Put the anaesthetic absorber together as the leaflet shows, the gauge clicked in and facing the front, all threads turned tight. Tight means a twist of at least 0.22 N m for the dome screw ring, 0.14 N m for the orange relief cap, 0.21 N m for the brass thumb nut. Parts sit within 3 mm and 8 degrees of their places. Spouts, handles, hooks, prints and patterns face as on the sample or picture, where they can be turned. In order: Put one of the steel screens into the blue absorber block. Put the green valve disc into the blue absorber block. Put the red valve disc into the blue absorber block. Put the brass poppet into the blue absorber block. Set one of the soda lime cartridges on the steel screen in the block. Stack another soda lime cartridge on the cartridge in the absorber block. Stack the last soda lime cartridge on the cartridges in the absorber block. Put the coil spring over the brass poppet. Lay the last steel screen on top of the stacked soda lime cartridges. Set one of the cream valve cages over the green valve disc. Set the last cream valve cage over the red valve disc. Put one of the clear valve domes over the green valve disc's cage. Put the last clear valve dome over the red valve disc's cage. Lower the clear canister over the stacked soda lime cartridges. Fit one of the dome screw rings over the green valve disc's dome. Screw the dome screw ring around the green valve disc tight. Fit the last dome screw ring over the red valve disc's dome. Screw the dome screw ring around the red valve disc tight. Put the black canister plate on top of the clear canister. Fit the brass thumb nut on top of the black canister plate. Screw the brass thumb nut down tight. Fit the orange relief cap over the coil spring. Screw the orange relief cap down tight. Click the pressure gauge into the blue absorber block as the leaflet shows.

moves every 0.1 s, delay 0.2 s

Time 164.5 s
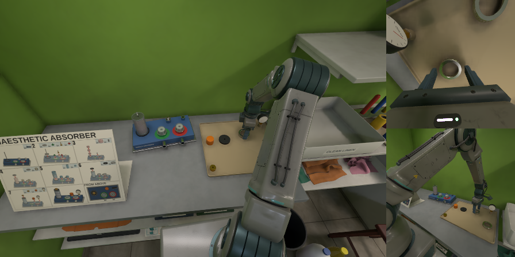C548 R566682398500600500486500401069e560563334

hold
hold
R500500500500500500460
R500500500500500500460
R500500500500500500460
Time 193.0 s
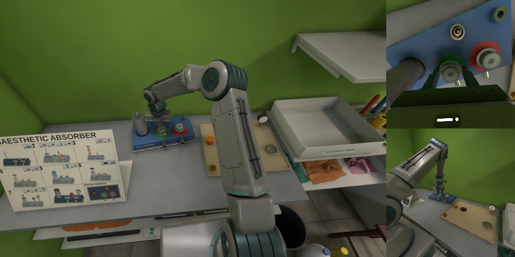C548 R460671389500600500600500498056e519568341

R500500499500547500500
R500500499500554500500
R500500499500556500500
R500500500500556500500
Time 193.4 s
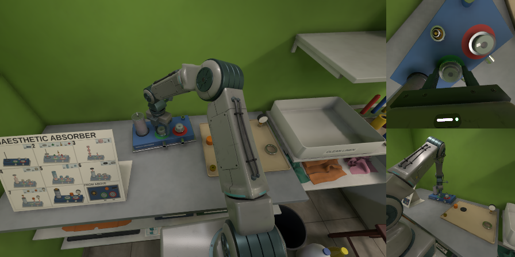C548 R460671389500600500585500448056e515566339

R500500500500556500500
R499500500500556500500
R499500500500556500500
R499500500500556500500
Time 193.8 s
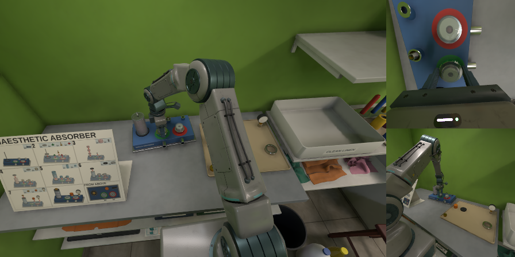C548 R460671389500600500523500403056e509563335

R499500500500556500500
R499500500500556500500
R499500501500556500500
R499500501500556500500
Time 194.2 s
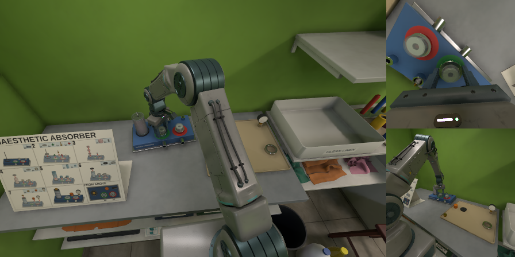C548 R460671389500600500446500416056e502561331

R499500501500556501500
R499500501500556501500
R499501501500556501500
R499501501500554501500
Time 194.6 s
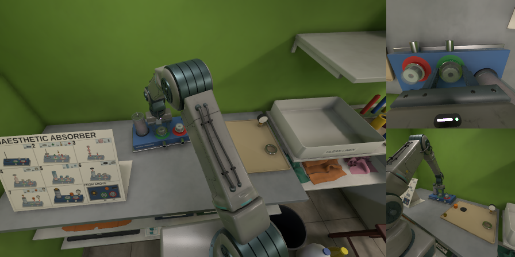C548 R460671389500600500402500479056e496561327

R500501501500548500500
R500501501500540500500
R500501501500532500500
R500501500500524501500
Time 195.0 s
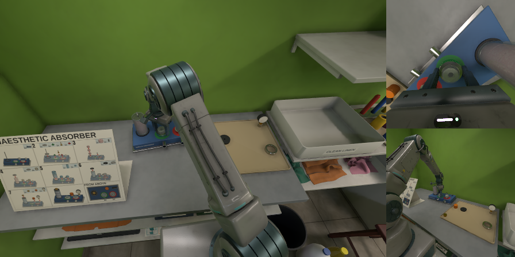C548 R460671389500600500412500548056e490561324

R499500500500513501500
hold
hold
R499500500500503500513
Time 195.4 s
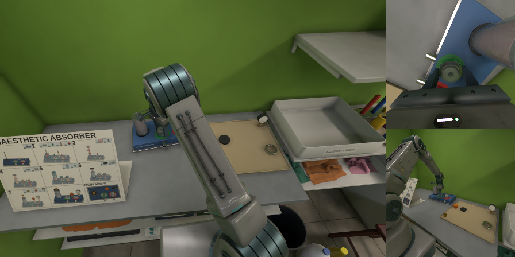C548 R460671389500600500427500568056e487562322

hold
hold
hold
hold
